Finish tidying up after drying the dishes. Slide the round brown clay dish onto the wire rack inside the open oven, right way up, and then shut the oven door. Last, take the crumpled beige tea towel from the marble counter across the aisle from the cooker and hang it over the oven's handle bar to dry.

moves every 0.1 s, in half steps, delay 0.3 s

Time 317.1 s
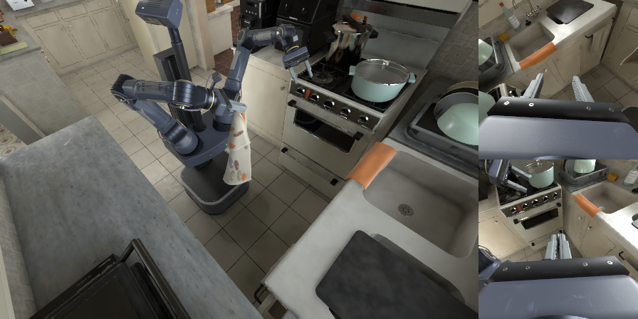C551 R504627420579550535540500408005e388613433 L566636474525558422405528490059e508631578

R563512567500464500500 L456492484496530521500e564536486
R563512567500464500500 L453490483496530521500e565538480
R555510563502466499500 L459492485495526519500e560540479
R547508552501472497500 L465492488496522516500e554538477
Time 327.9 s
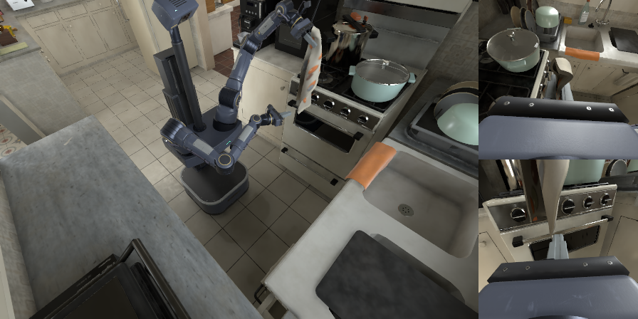C551 R571709510592507539539500408000e474708418 L592620525566553447437500422007e508642589

R533520550502502495500e527476565 L535506541
R518510527e517480539 L532506538
R506500508e504494513 L528506535
Re502496504 L517502521
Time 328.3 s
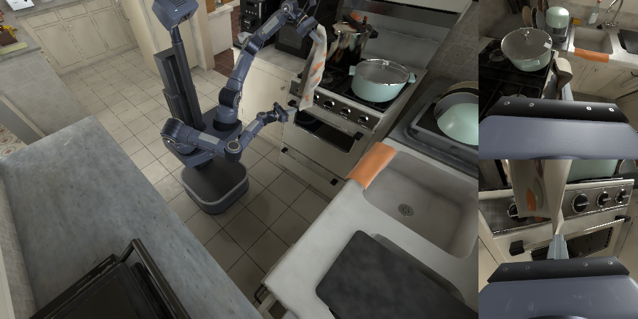C551 R579715522593504537537500407000e482705435 L600621533566553447438500422007e511645590

hold
hold
hold
hold
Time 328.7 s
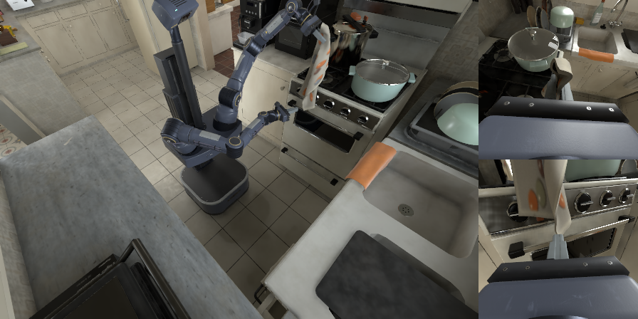C551 R580715523593503537537500407000e483704436 L604623538567553448438500421007e513646589

L497496499500498500500
hold
hold
hold
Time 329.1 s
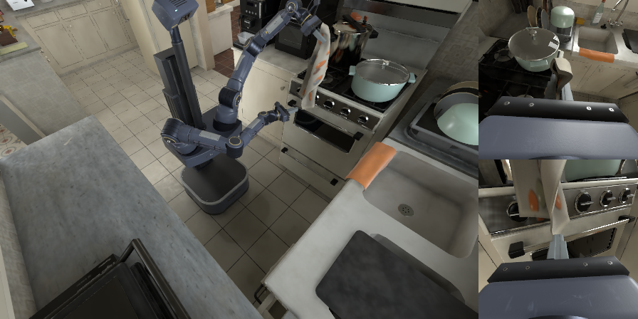C551 R580715523593503537537500407000e483704436 L604622537567553448438500421007e513646589

hold
hold
hold
hold
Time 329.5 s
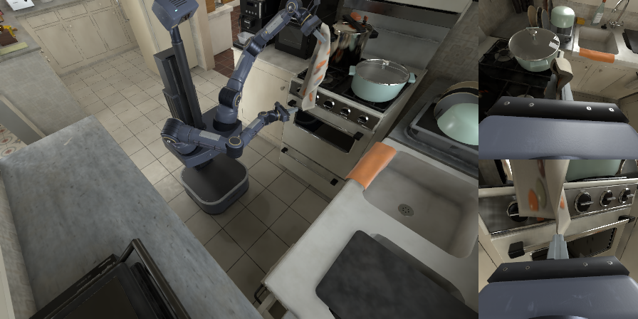C551 R580715523593503537537500407000e483704436 L604622537567553448439500421007e513646589

hold
hold
hold
hold
